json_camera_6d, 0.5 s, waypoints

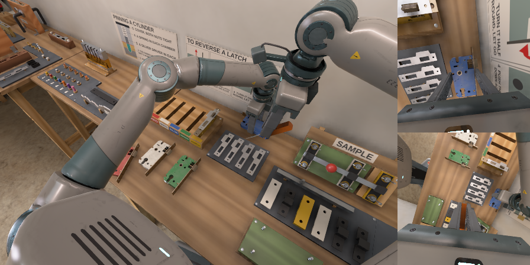R 176 -8 514, -8 60 80, 37 -73 58, 15. L 239 -35 844, 9 55 83, 59 -70 40, 69. Base. Camera 1537, -1 -63 -78
{"right": {"position": [0.176, -0.008, 0.514], "rotation": [-0.926, -0.340, 0.166, 0.371, -0.728, 0.577], "gripper": 0.015}, "left": {"position": [0.239, -0.035, 0.844], "rotation": [-0.803, -0.449, 0.391, 0.588, -0.701, 0.404], "gripper": 0.069}, "base": [0.000, 0.000, 0.000]}

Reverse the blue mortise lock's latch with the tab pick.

{"right": {"position": [0.175, -0.009, 0.514], "rotation": [-0.926, -0.339, 0.168, 0.371, -0.728, 0.577], "gripper": 0.000}, "left": {"position": [0.131, -0.014, 0.753], "rotation": [-0.265, -0.653, 0.710, 0.910, -0.412, -0.039], "gripper": 0.059}, "base": [0.000, 0.000, 0.000]}
